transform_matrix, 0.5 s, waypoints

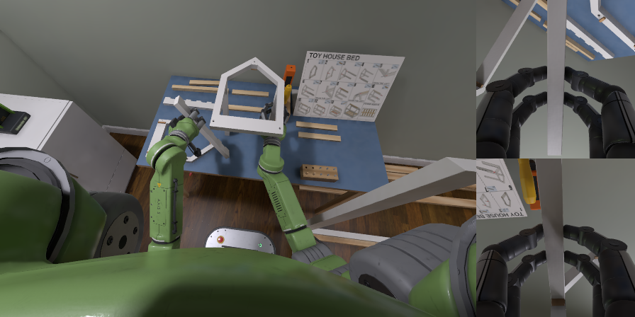R 610 -70 227, 100 -1 -2, 2 100 5, 14, tips 20 -17 146, 18 14 144, -18 15 144, -18 -16 146. L 498 227 265, 88 6 -47, -30 84 -45, 10, tips 18 13 145, 18 -14 145, -18 -14 145, -18 13 146. Base. Camera 93 7 812, 44 6 -90, 13 -99 0
right matrix: -0.016 0.016 1.000 0.610 0.046 0.999 -0.015 -0.070 -0.999 0.046 -0.017 0.227; gripper: 0.014; thumb: 0.020 -0.017 0.146; index: 0.018 0.014 0.144; middle: -0.018 0.015 0.144; ring: -0.018 -0.016 0.146
left matrix: -0.371 -0.302 0.878 0.498 -0.535 0.843 0.064 0.227 -0.759 -0.446 -0.474 0.265; gripper: 0.010; thumb: 0.018 0.013 0.145; index: 0.018 -0.014 0.145; middle: -0.018 -0.014 0.145; ring: -0.018 0.013 0.146
base: 0.000 0.000 0.000

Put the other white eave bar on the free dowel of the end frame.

right matrix: -0.024 0.016 1.000 0.609 0.054 0.998 -0.015 -0.069 -0.998 0.053 -0.025 0.226; gripper: 0.000; thumb: 0.020 0.022 0.120; index: 0.016 -0.033 0.106; middle: -0.020 -0.034 0.105; ring: -0.020 0.034 0.106
left matrix: -0.257 -0.016 0.966 0.435 -0.233 0.971 -0.046 0.152 -0.938 -0.237 -0.253 0.246; gripper: 0.000; thumb: 0.018 -0.023 0.120; index: 0.019 0.036 0.100; middle: -0.017 0.037 0.099; ring: -0.017 -0.036 0.106
